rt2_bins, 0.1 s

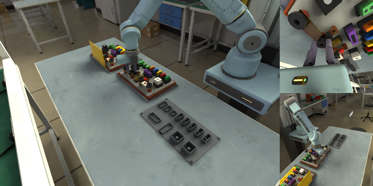R 495 -311 67, 0 0 -100, -92 38 0, 24. Base. Camera 871 320 533, -41 -64 -65, -81 58 -6

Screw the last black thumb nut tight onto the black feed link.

0 130 129 128 128 128 85 253 128 128 128
